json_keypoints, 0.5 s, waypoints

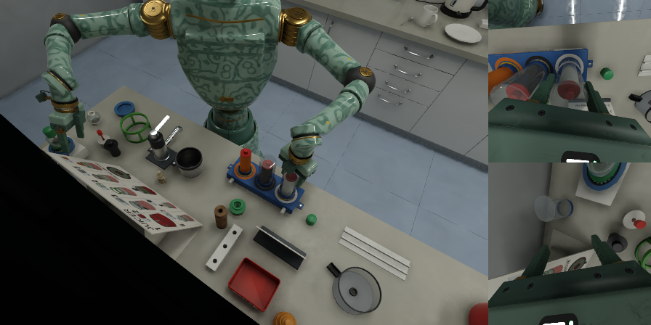R 481 -479 179, 33 -15 -93, -94 0 -33, 80. L 548 252 138, 0 -1 -100, 72 69 -1, 57. Base. Camera 1021 99 898, -57 -1 -82, -5 100 3
{"right": {"points": [441.9, -460.3, 291.3, 528.4, -478.8, 196.0, 433.8, -478.9, 162.9]}, "left": {"points": [548.6, 253.0, 257.8, 575.7, 278.8, 137.5, 520.4, 225.8, 138.1]}, "base": [0.0, 0.0, 0.000]}

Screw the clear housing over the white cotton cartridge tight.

{"right": {"points": [443.1, -461.9, 290.0, 529.4, -480.3, 194.5, 434.8, -480.3, 161.6]}, "left": {"points": [551.5, 248.4, 257.9, 585.1, 236.3, 138.3, 519.1, 253.9, 137.5]}, "base": [0.0, -0.1, 0.000]}
